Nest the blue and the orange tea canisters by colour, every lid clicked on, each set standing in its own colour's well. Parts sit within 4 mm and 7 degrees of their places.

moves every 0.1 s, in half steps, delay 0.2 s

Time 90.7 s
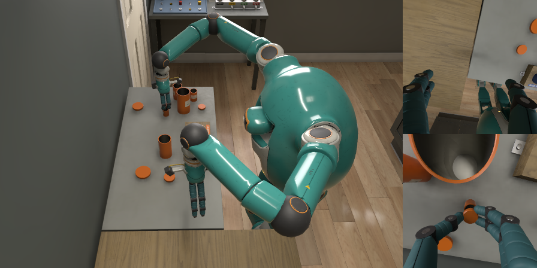C545 R458761559500600500532500405017t500482644i512515646m488516646e511688609 L498720411500600499480501598126t500575645i512426647m488426647e554675365

R500516500
R500516500
R500516500
R501520502
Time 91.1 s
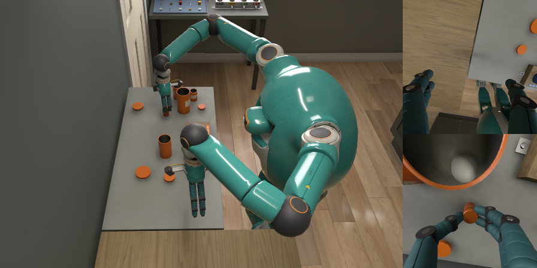C545 R459764559500600500532499405017t500482644i512515646m488516646e511689610 L498720411500600499480501598126t500575645i512426647m488426647e554675365

R501524502
R501524502
hold
hold
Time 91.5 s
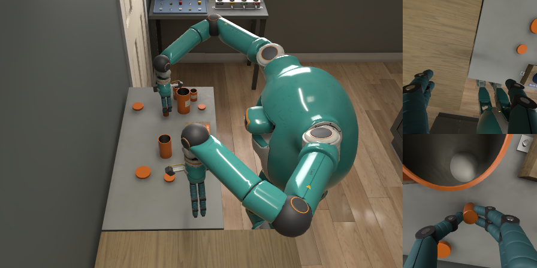C545 R459765559499600499532499405016t500481644i512515645m488515646e511690610 L499720411500600500480500598126t500575645i512426647m488426647e554675365

R501522502
R501520502t500530484i500477489m500476489
R501506502t500525488i500481492m500480492
R500488504502498499500t500522491i500483494m500483494
R499464512502496499500t500520492i500485495m500484494
R499440523500496500500t500518493i500486494m500485494
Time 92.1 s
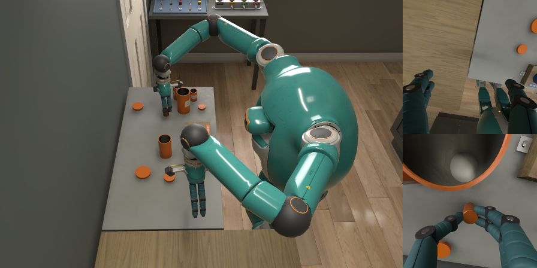C545 R459764559500600499532499405017t500481644i512515646m488516646e511690610 L498720411500600499480501598126t500575645i512426647m488426647e554676365

R500430546500492500500t500516494i500486495m500486494
R501430565500486500500i500487495m500486495
R509436577500482500500t500515494i500488495m500487495
R522444579500478500500t500515495i500489496m500488496
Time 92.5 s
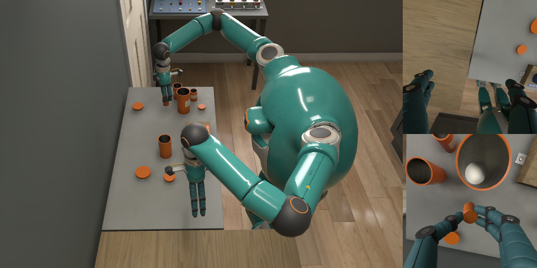C545 R459752566500600500537500407018t500481645i512516646m488516646e515685613 L498719411500600499480501598126t500575645i512426647m488426647e554675365

R544454574499474498500
R565466563501470497500t500514495
R584484541502472499500
R593500521500474500500
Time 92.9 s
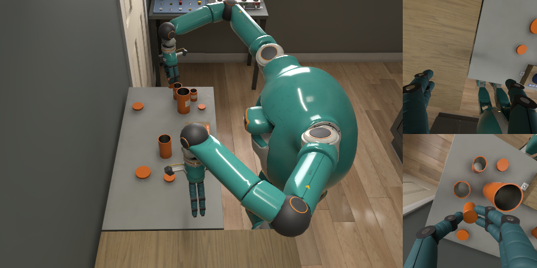C545 R466740583500600500553500415018t500480645i512516646m488516647e528677620 L498720411500600499480500598126t500575645i512426647m488426647e554675365

R582518506500480500500m500489496
R564530497499486498500i500490496
R538532495499492498500
R519526497
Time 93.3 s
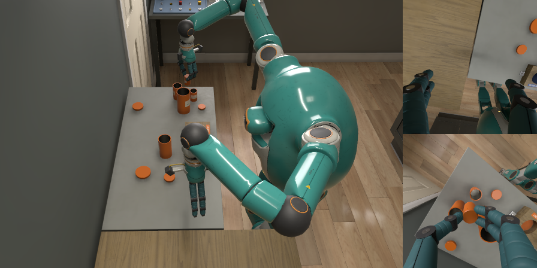C545 R484741587499600500567501426018t500480645i512516646m488516647e546669625 L498720411500600500480500598126t500575645i512426647m488426647e554675365

R506518499
R502510499
hold
R500502500
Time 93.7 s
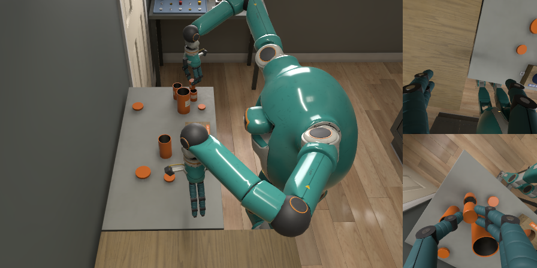C545 R488746587500600500569500427018t500480645i512516646m488516647e549668625 L498720411500600499480501598126t500575645i512426647m488426647e554675365

hold
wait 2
R504506503
R508514507498500501500
R506516508496500500500
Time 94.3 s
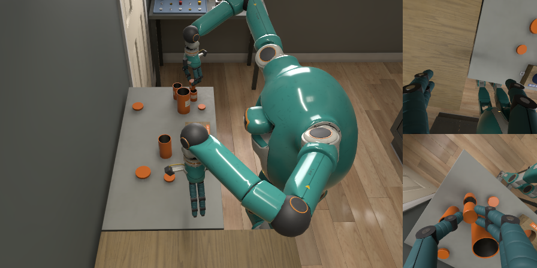C545 R488747587500600500569500427018t500480645i512516646m488516647e548668625 L498720411500600499480501598126t500575645i512426647m488426647e554675365

R505516504
R501514502
R500514500
R500516500
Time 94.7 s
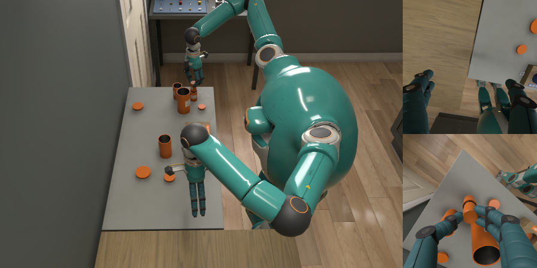C545 R489750588500600498569499427018t500480645i512516646m488516647e550668626 L498720411500600499480501598126t500575645i512426647m488426647e554675365

R502518499
R502522499
R502526499
R500520500
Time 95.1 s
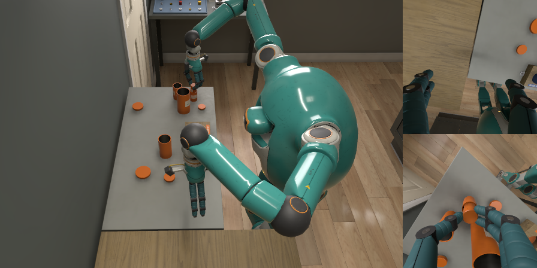C545 R489754588500600498569499428018t500480645i512516646m488516647e549668626 L498720411500600499480501598126t500575645i512426647m488426647e554675365

R500514500
R500508500
R500504500
R500502500
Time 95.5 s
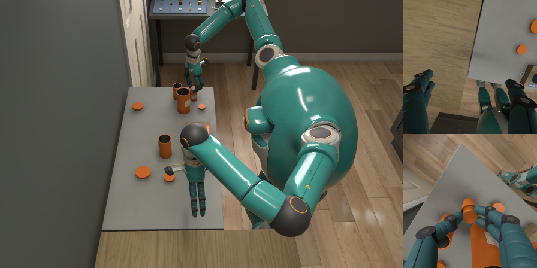C545 R489758588500600498569499428018t500480645i512516646m488516647e547670626 L498720411500600499480501598126t500575645i512426647m488426647e554675365

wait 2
Rt500511496i500492497m500492497
Rt500504499i500497499m500497499
Rt500499500i500501500m500501500
Rt500498500i500502500m500502500
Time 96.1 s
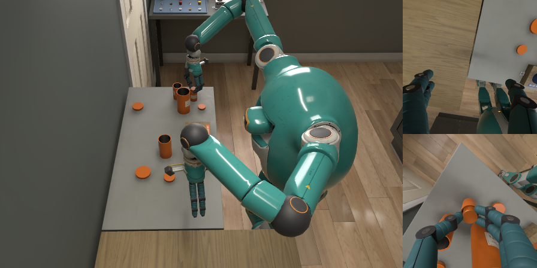C545 R489758588500600498569499428018t500480645i512516646m488516647e547670626 L498720411500600499480501598126t500575645i512426647m488426647e554675365

Rt500497500i500503500m500503500
Rt500496500i500504500m500504500
Rt500494500i500507500m500508500
Rt500497500m500508500
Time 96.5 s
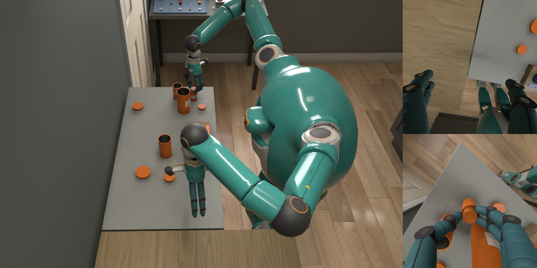C545 R489758588500600498569499428023t500478645i512518646m488518647e547670626 L498720411500600499480501598126t500575645i512426647m488426647e554675365

Rm500505500
Rm500501500
hold
hold
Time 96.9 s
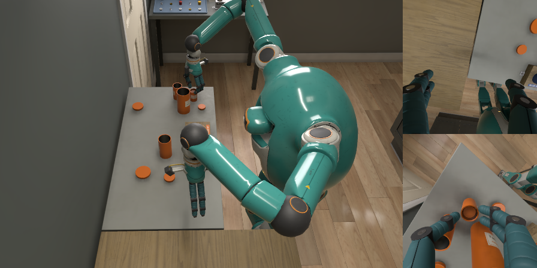C545 R489758588500600498569499428035t500473646i512525646m488526647e547670626 L498720411500600499480501598126t500575645i512426647m488426647e554675365

R502484495500496500500t500492500i500509500m500508500
R507468487501492502500t500491500m500509500
R517466473503482501500i500508500
R528478455502472499500
R531500444502466499500
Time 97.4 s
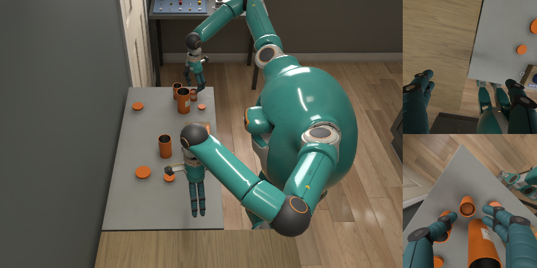C545 R490754586499600499572500431048t500467646i512532647m488532647e548669626 L498720411500600499480501598126t500575645i512426647m488426647e554675365

R532526446502466499500
R525546457500474500500
R518556470500482500500
R509548484500490500500
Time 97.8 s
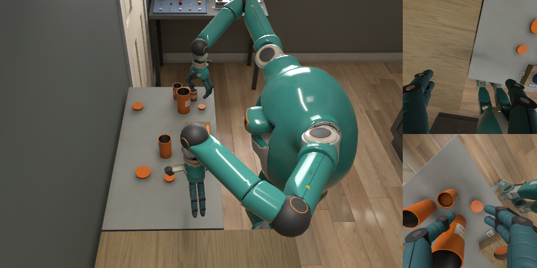C545 R497756574500600500587500450052t500465645i512534647m488534647e546670625 L498720411500600499480501598126t500575645i512426647m488426647e554675365

R503532494
R502516499
R500508500
hold
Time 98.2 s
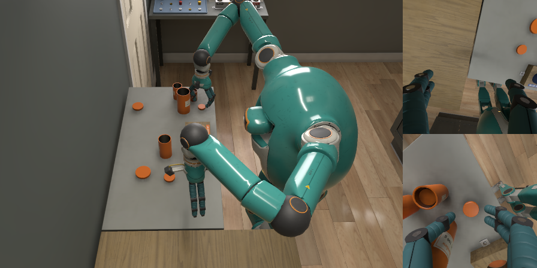C545 R499765571500600500590500456052t500465645i512534647m488534647e540675625 L498720411500600499480501598126t500575645i512426647m488426647e554675365

hold
hold
R502514499t500505500i500495500m500495500
R502528499
R502526499t500505500i500495500m500495500
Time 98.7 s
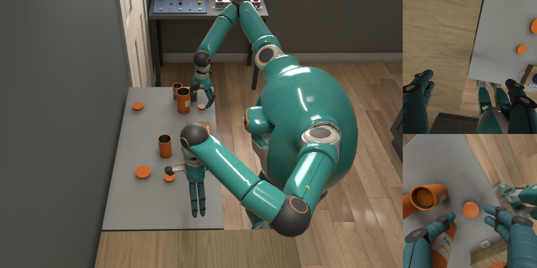C545 R499766571500600500590500455052t500465645i512534647m488534647e540675625 L498720411500600499480501598126t500575645i512426647m488426647e554675365

R500516500t500505500i500495500m500495500
R500510500t500505500i500495500m500495500
Rt500505500i500495500m500495500
Rt500505500i500495500m500495500
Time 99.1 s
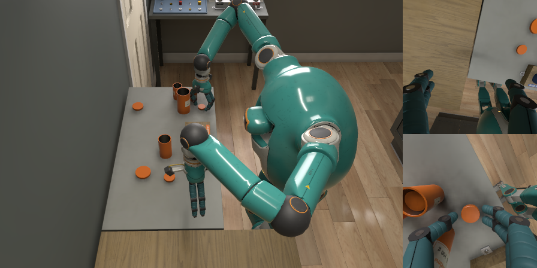C545 R499771571500600500590500455042t500470646i512529647m488529647e538678625 L498720411500600499480501598126t500575645i512426647m488426647e554675365

Rt500505500i500495500m500495500
Rt500505500i500495500m500495500
Rt500500499i500499500m500495500
Rt500513495i500490497m500490497
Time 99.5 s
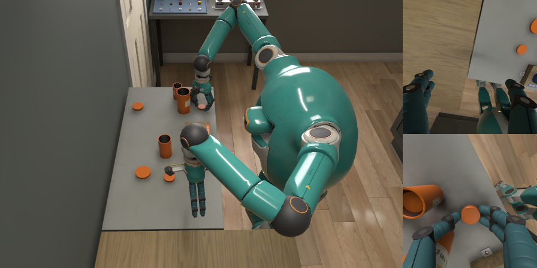C545 R499771571500600500590500455030t500476646i512523647m488523647e538678625 L498720411500600499480501598126t500575645i512426647m488426647e554675365

Rt500526488i500480492m500481492
R500498500t500536481i500473488m500474488
R500482500
R500462500t500533483m500474489
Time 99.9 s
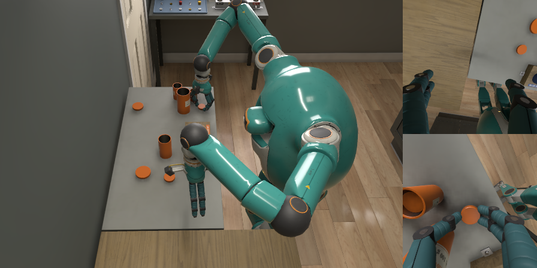C545 R499771571500600500590500455026t500478645i512521646m488521646e538678625 L498720411500600499480501598126t500575645i512426647m488426647e554675365

R496440505i500473489
R490424515499502498500
R475424534499506498500
R461436550500508500500
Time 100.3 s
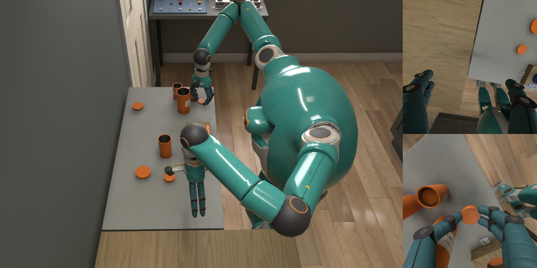C545 R499761572499600500589500455025t500478644i512521646m488521646e541674625 L498720411500600499480501598126t500575645i512426647m488426647e554675365

R456464558500510500500
R462494552502510499500
R475514534502506499500
R488522516
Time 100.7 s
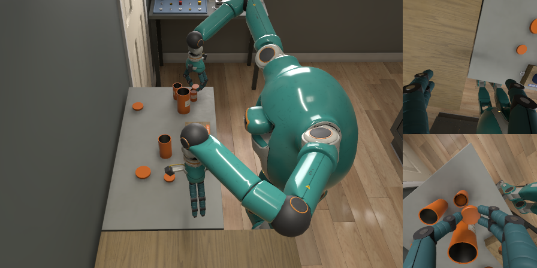C545 R491750583500600500586500450025t500478644i512521646m488521646e548668625 L498720411500600499480501598126t500575645i512426647m488426647e554675365

R496518505
R498510501
hold
hold
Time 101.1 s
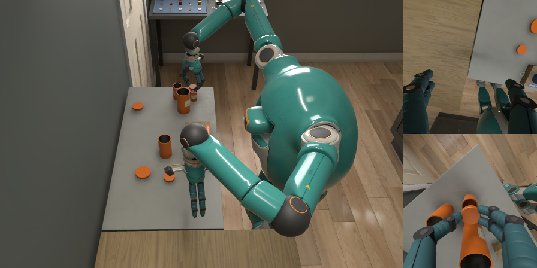C545 R488754586500600500586500448025t500478644i512521646m488521646e546670625 L498720411500600499480501598126t500575645i512426647m488426647e554675365

hold
R503508505
R506514511
R505514509
R502514504
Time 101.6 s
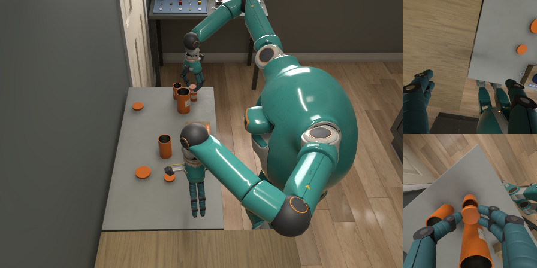C545 R488755586500600500586500448025t500478644i512521646m488521646e546670625 L498720411500600499480501598126t500575645i512426647m488426647e554675365

R501514502
R500514500
R500514500
R500516500
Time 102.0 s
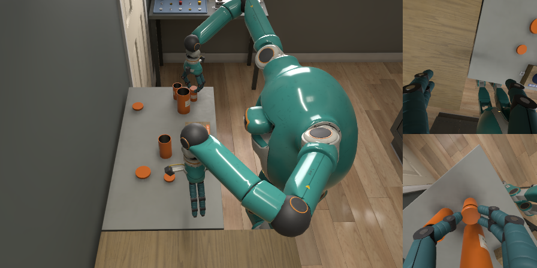C545 R489758588500600500586500448025t500478644i512521646m488521646e546670626 L498720411500600499480501598126t500575645i512426647m488426647e554675365

R501518502
R501522502
R500522500
hold
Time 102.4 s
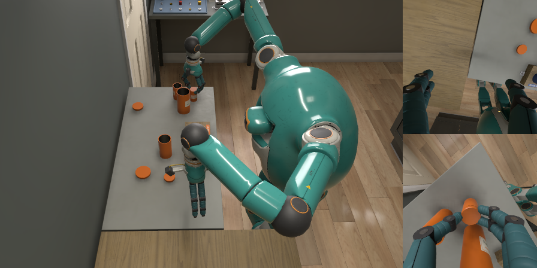C545 R489759588500600500586501448025t500479644i512522646m488521646e545671626 L498720411500600500480500598126t500575645i512426647m488426647e554675365

R501520502
hold
R501518502t500531485i500476491m500476491
R501504502t500526489i500480493m500480493
R500488500t500522491i500483494m500483494
R498464501t500520493i500485495m500485495
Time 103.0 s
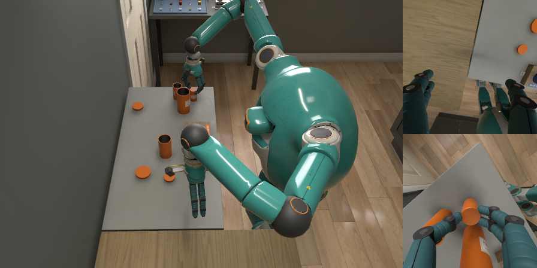C545 R489760588500600500585500448025t500479644i512521646m488521646e545671626 L498720410500600500480500598126t500575645i512426647m488426647e554675365

R494438501t500518494i500486496m500486496
R487420500t500517494i500487496m500487496
R473412501t500516494i500488496m500488496
R452418503
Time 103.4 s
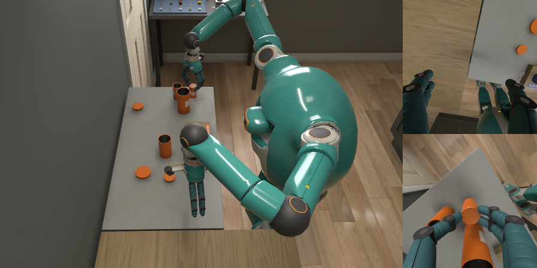C545 R488752588500600500586500448026t500478645i512522646m488521646e548669625 L498720411500600499480501598126t500575645i512426647m488426647e554675365

R437436505t500515495i500488497m500489497
R432468505i500489497
R437496505t500514495
R455512501500500500500
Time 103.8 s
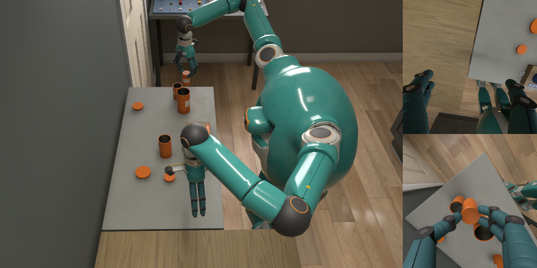C545 R479735588500600500586500448027t500478645i512522646m488522646e544670625 L498720411500600499480501598126t500575645i512426647m488426647e554675365

R476518502
R492516502
R497510499
hold
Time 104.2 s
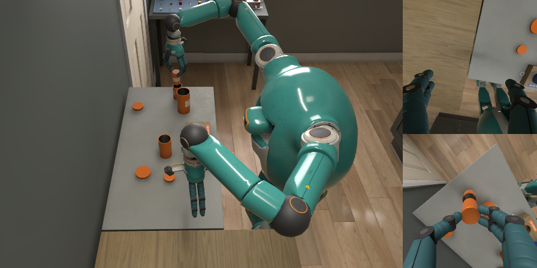C545 R469736589500600500585500448027t500478645i512522646m488522647e535675623 L498720411500600499480501598126t500575645i512426647m488426647e554675365

R500502500
hold
hold
R503506505499500498500
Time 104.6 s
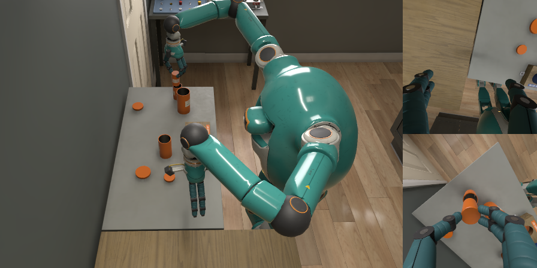C545 R468737589500600500585500448027t500478645i512522646m488522647e535675623 L498720411500600499480501598126t500575645i512426647m488426647e554675365

R506512508
R506514508497502499500
R505512504497500499500
R501512502499500498500
R500514500
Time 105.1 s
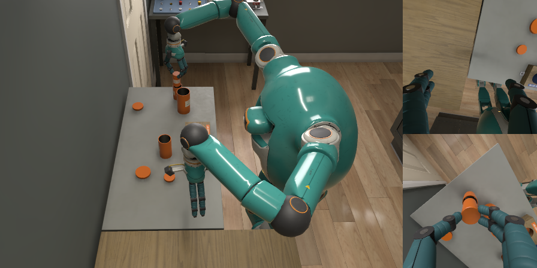C545 R469739590501600499585499448027t500478645i512522646m488522647e536675623 L498720411500600499480501598126t500575645i512426647m488426647e554675365

R500518500
R502522499
R502530499
R502536499e497502499
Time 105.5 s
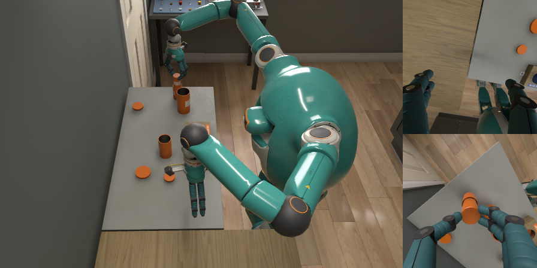C545 R470742590502600499585498448027t500478645i512522646m488522647e536676623 L498720411500600499480501598126t500575645i512426647m488426647e554675365

R500536500e495502498
R500530500
R500522500
R500516500
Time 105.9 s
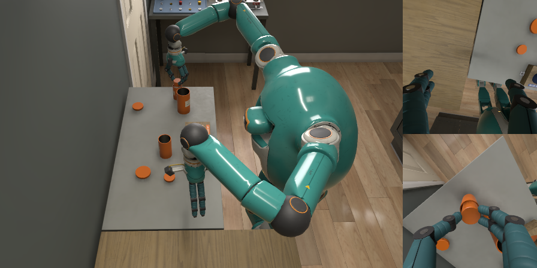C545 R470750590502600499585498448027t500478645i512522646m488522647e535677623 L498720411500600499480501598126t500575645i512426647m488426647e554675365

R501508502
R501504502
R500502500
hold
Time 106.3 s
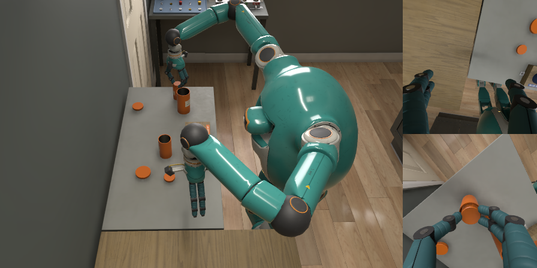C545 R470753590502600499585498448027t500478645i512522646m488522647e534678623 L498720411500600499480501598126t500575645i512426647m488426647e554675365

hold
Rt500510497i500492498m500492498
Rt500503499i500497499m500497499
Rt500499500i500501500m500501500
Rt500498500i500502500m500502500
Rt500497500i500503500m500504500
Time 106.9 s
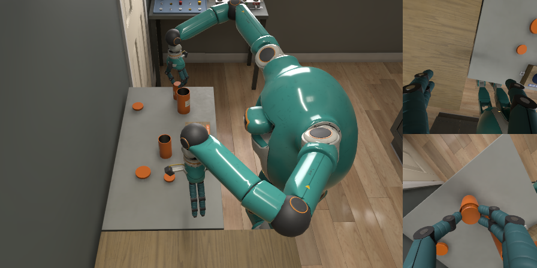C545 R470754590502600499585498448028t500477645i512522647m488522647e534678623 L498720411500600499480501598126t500575645i512426647m488426647e554675365

Rt500496500i500504500m500504500
Rt500495500i500505500m500506500
hold
Ri500502500m500502500
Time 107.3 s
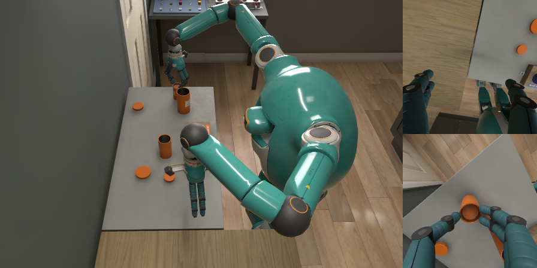C545 R470754590502600499585498448034t500474645i512525647m488525647e534678623 L498720411500600499480501598126t500575645i512426647m488426647e554675365

hold
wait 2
R500482500t500491500i500509500m500509500
R499460498t500490500i500510500
R499438489
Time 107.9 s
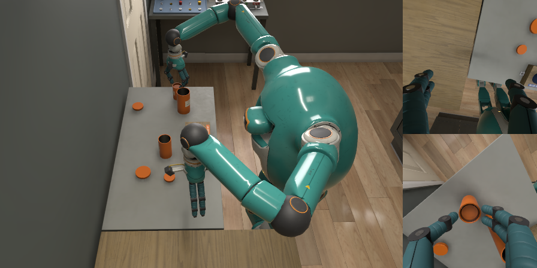C545 R470754590502600499585498448042t500470645i512529647m488529647e534678623 L498720411500600499480501598126t500575645i512426647m488426647e554675365

R497424477i500504500m500504500
R490428448
R484444420500500500500
R483460405
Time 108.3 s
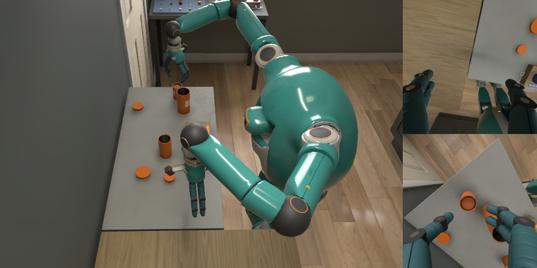C545 R470741588501600499585498448060t500461645i512538647m488537647e535675623 L498720411500600499480501598126t500575645i512426647m488426647e554675365

R485470399
R485480397e431512455
R487484396501500502500
R491490394
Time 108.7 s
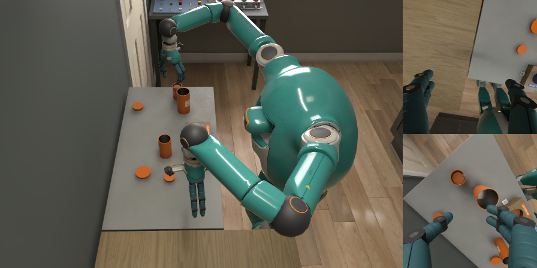C545 R466731568501600499585498448060t500460645i512538647m488538647e523679617 L498720411500600499480501598126t500575645i512426647m488426647e554675365

R492494393
R493498395
R495502394500500500500
R498506394e446506425
